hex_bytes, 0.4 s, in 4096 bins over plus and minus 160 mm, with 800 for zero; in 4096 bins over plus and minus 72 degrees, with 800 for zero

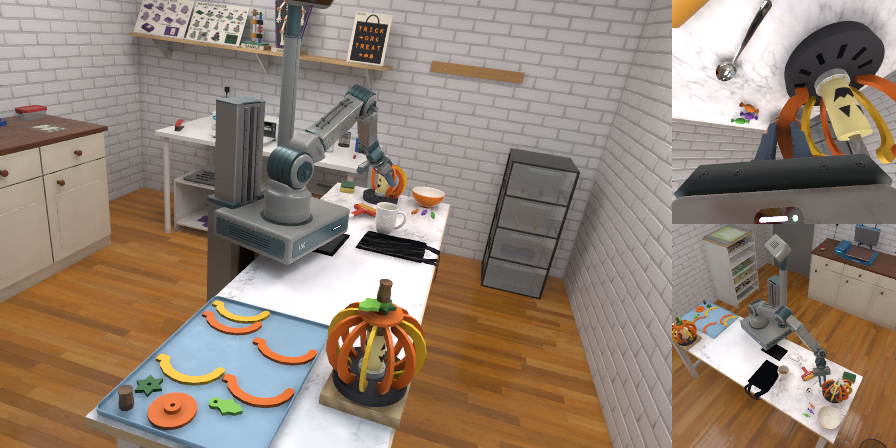R 312 620 2048, 58 76 29, -38 -6 92, 19. Base. Camera 738, 4 38 92, 99 -11 0

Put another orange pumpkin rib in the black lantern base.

8447FE84E7F78027F5FFF800800800
